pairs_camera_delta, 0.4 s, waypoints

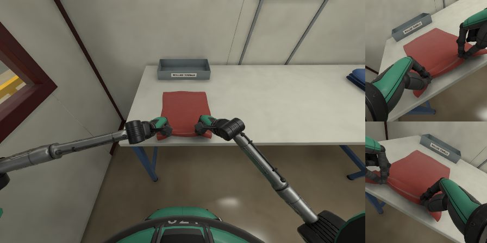R 76 48 618, -29 57 77, -10 -82 56, 0, tips 16 40 125, 24 51 126, 6 53 126, -10 43 56, -22 42 51. L -67 56 612, 30 56 77, -11 82 -56, 0, tips 15 -42 124, 23 -45 124, 6 -52 125, -10 -43 56, -22 -42 51. Base. Head 0 46. Camera 1340, 0 -64 -77

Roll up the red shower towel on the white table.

R: position x=+1 y=-7 z=-5 rotation rx=-5.5 ry=+0.3 rz=+1.1 thumb thumb_x=+5 thumb_y=+44 thumb_z=-28 index index_x=-8 index_y=-23 index_z=-12 middle middle_x=-2 middle_y=-22 middle_z=-14 ring ring_x=+0 ring_y=+1 ring_z=-1 little little_x=+1 little_y=-2 little_z=+2 | L: position x=+0 y=-8 z=-4 rotation rx=-5.2 ry=-0.6 rz=-1.4 thumb thumb_x=+6 thumb_y=-42 thumb_z=-27 index index_x=-6 index_y=+16 index_z=-9 middle middle_x=-2 middle_y=+20 middle_z=-12 ring ring_x=+0 ring_y=+0 ring_z=+0 little little_x=+0 little_y=+0 little_z=+0 | base forward=+0 left=+0 turn_left=+0.0
